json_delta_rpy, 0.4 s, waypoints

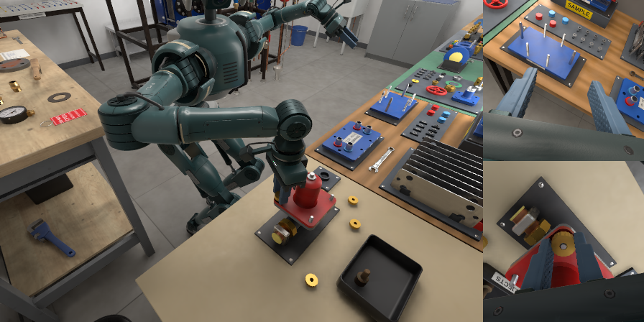R 427 -382 897, 1 1 -100, -66 75 0, 25. L 464 382 1047, 84 0 -55, 0 -100 -1, 60. Base. Camera 503 -777 1354, -31 67 -67, 90 43 1

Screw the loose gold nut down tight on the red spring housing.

{"right": {"position": {"x": 0.3, "y": -0.3, "z": 0.0}, "rotation": {"roll": 0.2, "pitch": 0.2, "yaw": -1.3}, "grip": 0.00}, "left": {"position": {"x": 0.3, "y": -0.3, "z": -0.1}}, "base": {"forward": 0.0, "left": 0.1, "turn_left": 0.0}}
